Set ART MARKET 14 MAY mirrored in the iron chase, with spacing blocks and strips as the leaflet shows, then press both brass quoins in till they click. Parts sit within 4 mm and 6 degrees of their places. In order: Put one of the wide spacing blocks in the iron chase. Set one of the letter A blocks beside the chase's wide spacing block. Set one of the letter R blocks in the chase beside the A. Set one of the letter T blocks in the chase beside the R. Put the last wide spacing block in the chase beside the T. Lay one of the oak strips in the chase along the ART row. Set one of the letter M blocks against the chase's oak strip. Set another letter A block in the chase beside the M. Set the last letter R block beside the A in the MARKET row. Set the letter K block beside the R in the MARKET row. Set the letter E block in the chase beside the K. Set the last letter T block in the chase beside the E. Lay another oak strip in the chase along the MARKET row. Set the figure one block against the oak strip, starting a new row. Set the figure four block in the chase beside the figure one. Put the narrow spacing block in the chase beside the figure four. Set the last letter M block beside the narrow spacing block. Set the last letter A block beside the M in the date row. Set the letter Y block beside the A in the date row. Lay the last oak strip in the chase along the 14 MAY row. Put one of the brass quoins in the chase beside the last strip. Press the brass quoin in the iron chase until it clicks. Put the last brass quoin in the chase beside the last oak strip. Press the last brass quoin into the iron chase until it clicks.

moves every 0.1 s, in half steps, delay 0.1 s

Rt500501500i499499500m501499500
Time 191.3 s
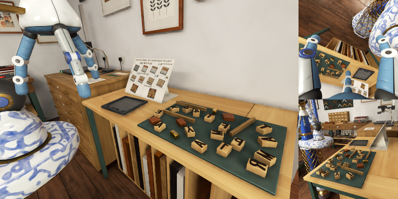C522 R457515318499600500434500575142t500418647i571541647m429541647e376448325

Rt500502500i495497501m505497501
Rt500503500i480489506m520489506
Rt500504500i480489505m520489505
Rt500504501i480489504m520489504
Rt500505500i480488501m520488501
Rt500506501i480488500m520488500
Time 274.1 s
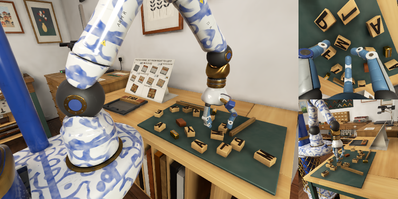C522 R554576367500600500410500544044t500442646i513508646m486508646e500458344

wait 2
R497514501
R496528500501502498500
R497532501
R498528499
R498522499
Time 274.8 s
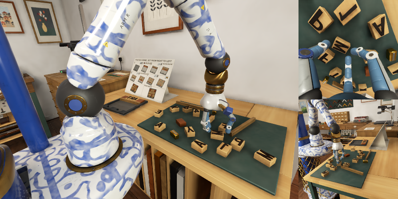C522 R554582367500600500410500544044t500442646i513508646m486508646e502460344

R500514500
hold
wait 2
Rt500507500i498499500m502499500
hold
Rt500507500
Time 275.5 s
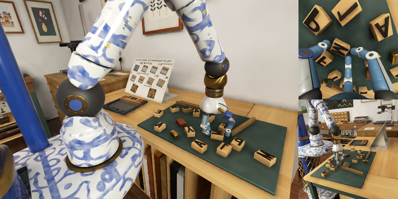C522 R554584367500600500410500544042t500443646i513508646m486508647e504461345

Rt500505500i498499500m502499500
Rt500506500
Ri499498500
Ri499497500m501498500
Ri500496500m501497500
Rm500496500
Ri500496500
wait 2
R500486500
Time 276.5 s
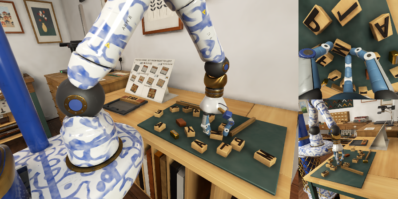C522 R554584367500600500410500544035t500450647i511507648m488507648e504461345

R500468500
R496458503
R493458508500504500500
R486466517500510500500
R477474528501516503500
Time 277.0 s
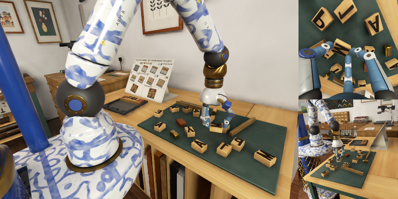C522 R552575369501600500412501547036t500450647i511507648m488507648e498457344

R460480546501526503500
R444484567500536500500
R432488581500544500500
R425492589501550503500
R424494590501550503500
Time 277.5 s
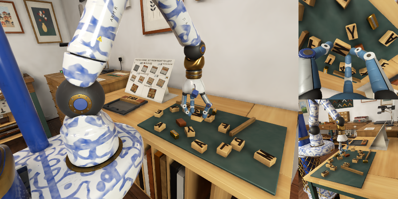C522 R538570386501600500431501573036t500450647i512507648m488507648e489453350

R423494592502550501500
R424496590502550501500
R424498590501552503500
R423500592501552503500
R422502594502550501500
